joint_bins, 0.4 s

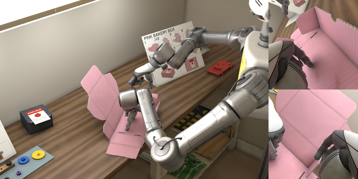R joints 52 54 -65 128 34 -71 71, 589 -114 116, 1 9 -100, 96 28 4, 31, tips 14 18 123, 17 83 124, 7 47 80, -11 44 72. L joints 43 35 -49 106 67 -65 -30, 594 38 18, 14 -1 -99, -1 100 -1, 53, tips 11 -4 134, 16 -99 136, 7 -47 80, -10 -44 71. Torso joints 770. Base. Camera 223 1408 1063, 22 -83 -52, -96 -26 2

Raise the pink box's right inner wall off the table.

120 163 127 124 151 190 58 72 128 129 128 128 127 128 128 128 128 129 128 127 128 128 128 128 128 128 128 94 128 129 128 128 128 128 128 128 128 128 128 128 128 128 128 128
